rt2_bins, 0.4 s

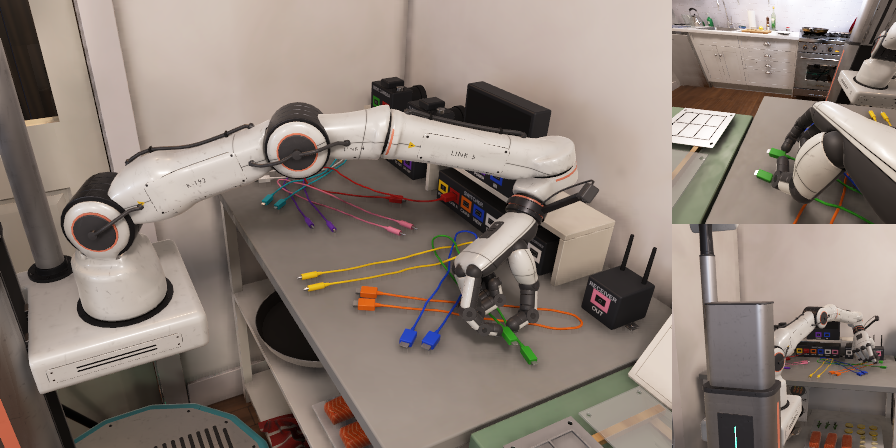R 583 -425 893, -8 -51 -86, -98 17 -1, 1, tips 24 50 154, 26 80 157, 9 64 89, -14 60 80, -31 59 72. Base. Camera 55 -946 1504, 36 78 -51, 91 -42 -1

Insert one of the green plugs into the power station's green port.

0 130 146 142 134 125 144 255 129 135 124 130 122 124 128 128 128 128 129 129 128 128 128 128 128 128
